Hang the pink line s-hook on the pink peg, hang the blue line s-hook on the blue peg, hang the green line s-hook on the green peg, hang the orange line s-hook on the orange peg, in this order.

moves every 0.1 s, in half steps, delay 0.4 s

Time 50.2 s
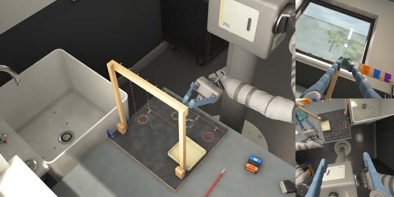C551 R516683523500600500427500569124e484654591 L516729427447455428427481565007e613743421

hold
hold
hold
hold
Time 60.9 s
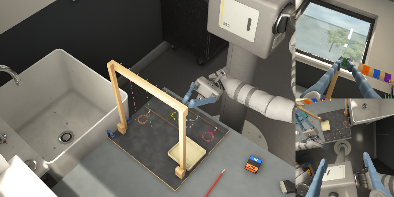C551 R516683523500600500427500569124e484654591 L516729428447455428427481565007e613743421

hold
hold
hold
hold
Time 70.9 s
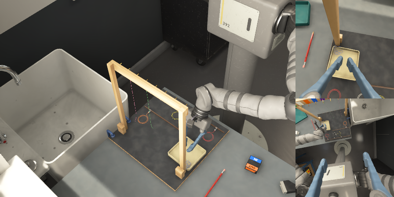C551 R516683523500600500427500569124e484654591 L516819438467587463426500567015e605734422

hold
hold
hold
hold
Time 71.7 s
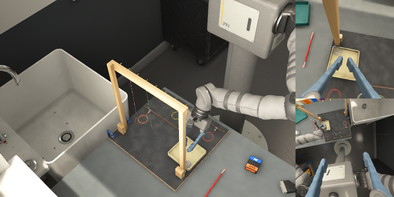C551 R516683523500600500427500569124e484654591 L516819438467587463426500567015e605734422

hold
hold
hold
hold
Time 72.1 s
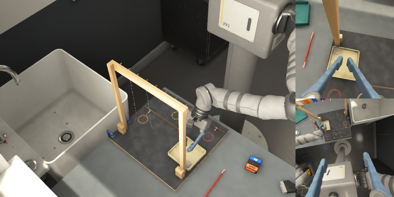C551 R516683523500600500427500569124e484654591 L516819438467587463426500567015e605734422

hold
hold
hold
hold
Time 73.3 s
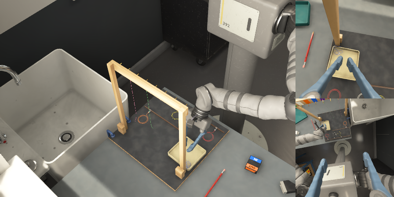C551 R516683523500600500427500569124e484654591 L516819438467587463426500567015e605734422

hold
hold
hold
hold
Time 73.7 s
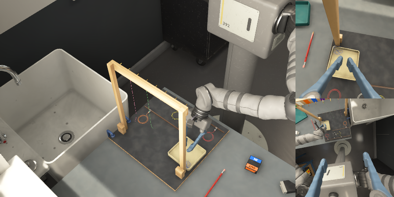C551 R516683523500600500427500569124e484654591 L516819438467587463426500567015e605734422

hold
hold
hold
hold
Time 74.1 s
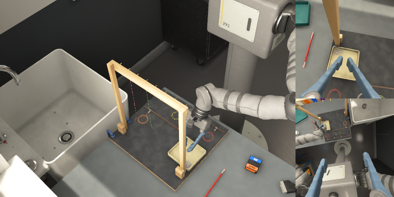C551 R516683523500600500427500569124e484654591 L516819438467587463426500567015e605734422

hold
hold
hold
hold
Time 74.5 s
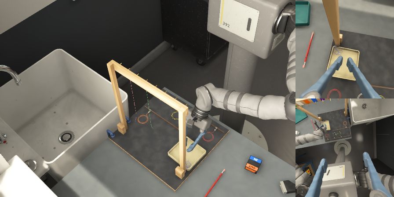C551 R516683523500600500427500569124e484654591 L516819438467587463426500567015e605734422

hold
hold
hold
hold
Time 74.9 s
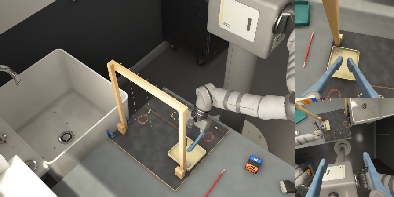C551 R516683523500600500427500569124e484654591 L516819438467587463426500567015e605734422

hold
hold
hold
hold
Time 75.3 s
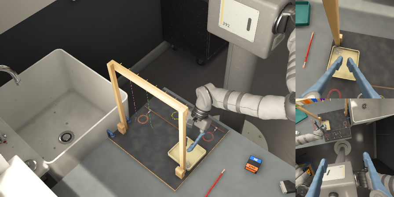C551 R516683523500600500427500569124e484654591 L516819438467587463426500567015e605734422

hold
hold
hold
hold
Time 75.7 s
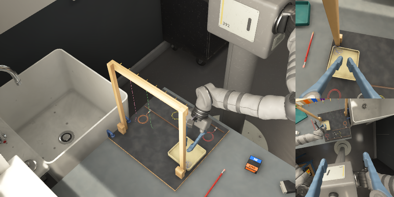C551 R516683523500600500427500569124e484654591 L516819438467587463426500567015e605734422

hold
hold
hold
hold
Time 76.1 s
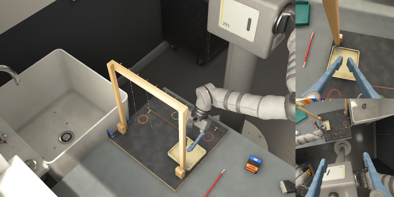C551 R516683523500600500427500569124e484654591 L516819438467587463426500567015e605734422

hold
hold
hold
hold
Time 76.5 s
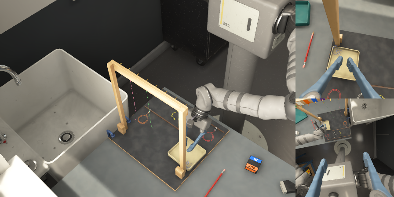C551 R516683523500600500427500569124e484654591 L516819438467587463426500567015e605734422

hold
hold
hold
hold
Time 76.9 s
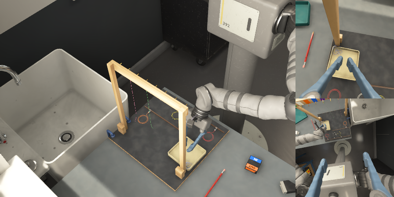C551 R516683523500600500427500569124e484654591 L516819438467587463426500567015e605734422

hold
hold
hold
hold
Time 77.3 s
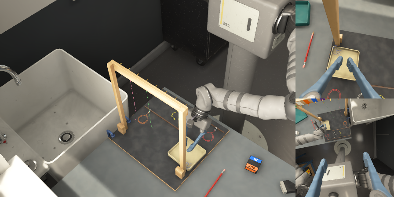C551 R516683523500600500427500569124e484654591 L516819438467587463426500567015e605734422

hold
hold
hold
hold
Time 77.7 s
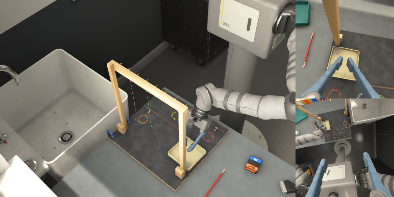C551 R516683523500600500427500569124e484654591 L516819438467587463426500567015e605734422

hold
hold
hold
hold
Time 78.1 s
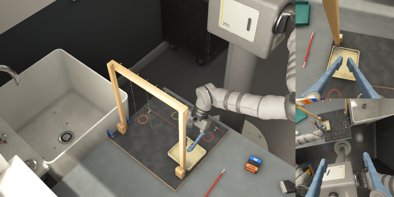C551 R516683523500600500427500569124e484654591 L516819438467587463426500567015e605734422

hold
hold
hold
hold
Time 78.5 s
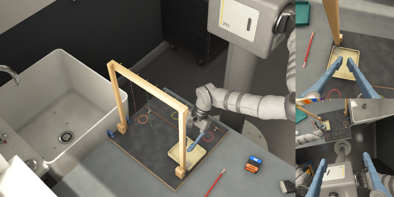C551 R516683523500600500427500569124e484654591 L516819438467587463426500567015e605734422

hold
hold
hold
hold
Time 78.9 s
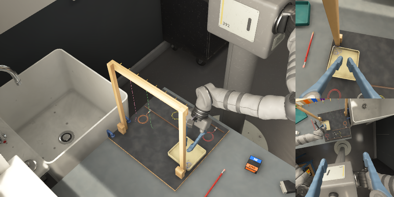C551 R516683523500600500427500569124e484654591 L516819438467587463426500567015e605734422

hold
hold
hold
hold
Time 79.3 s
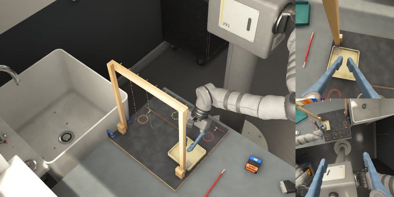C551 R516683523500600500427500569124e484654591 L516819438467587463426500567015e605734422

hold
hold
hold
hold
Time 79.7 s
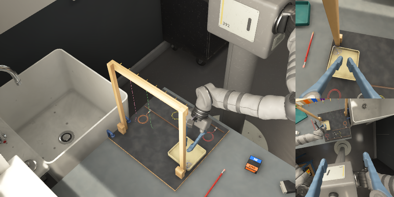C551 R516683523500600500427500569124e484654591 L516819438467587463426500567015e605734422

hold
hold
hold
hold
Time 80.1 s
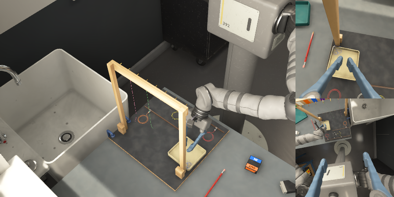C551 R516683523500600500427500569124e484654591 L516819438467587463426500567015e605734422

hold
hold
hold
hold
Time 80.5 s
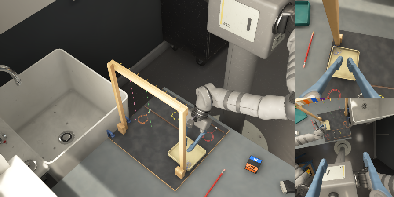C551 R516683523500600500427500569124e484654591 L516819438467587463426500567015e605734422

hold
hold
hold
hold
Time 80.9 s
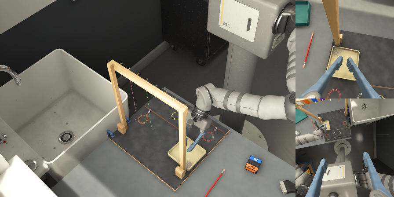C551 R516683523500600500427500569124e484654591 L516819438467587463426500567015e605734422

hold
hold
hold
hold
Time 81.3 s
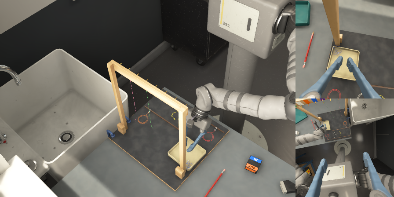C551 R516683523500600500427500569124e484654591 L516819438467587463426500567015e605734422

hold
hold
hold
hold
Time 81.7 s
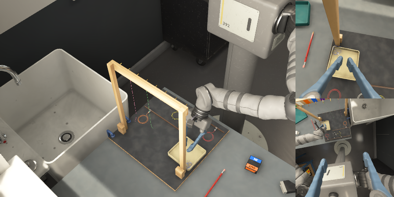C551 R516683523500600500427500569124e484654591 L516819438467587463426500567015e605734422

hold
hold
hold
hold
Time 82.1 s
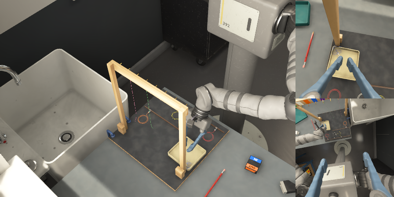C551 R516683523500600500427500569124e484654591 L516819438467587463426500567015e605734422

hold
hold
hold
hold
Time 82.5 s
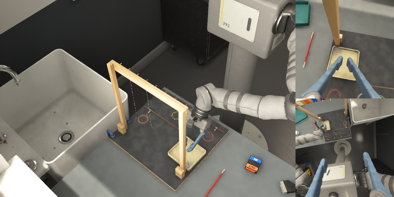C551 R516683523500600500427500569124e484654591 L516819438467587463426500567015e605734422

hold
hold
hold
hold
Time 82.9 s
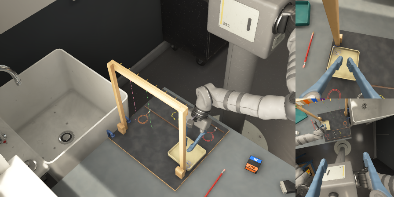C551 R516683523500600500427500569124e484654591 L516819438467587463426500567015e605734422

hold
hold
hold
hold
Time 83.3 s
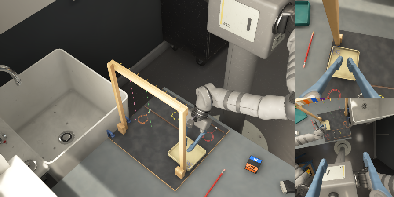C551 R516683523500600500427500569124e484654591 L516819438467587463426500567015e605734422

hold
hold
hold
hold
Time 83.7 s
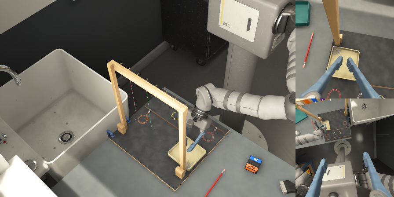C551 R516683523500600500427500569124e484654591 L516819438467587463426500567015e605734422

hold
hold
hold
hold
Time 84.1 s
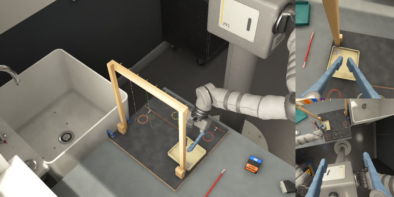C551 R516683523500600500427500569124e484654591 L516819438467587463426500567015e605734422

hold
hold
hold
hold
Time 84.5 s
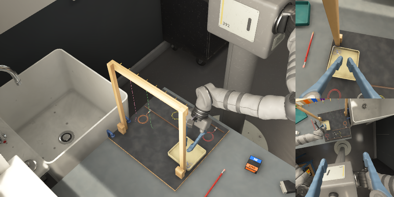C551 R516683523500600500427500569124e484654591 L516819438467587463426500567015e605734422

hold
hold
hold
hold
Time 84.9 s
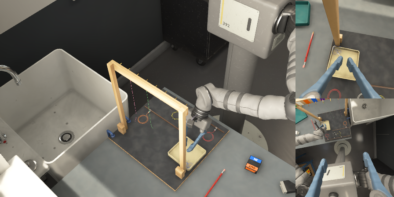C551 R516683523500600500427500569124e484654591 L516819438467587463426500567015e605734422

hold
hold
hold
hold
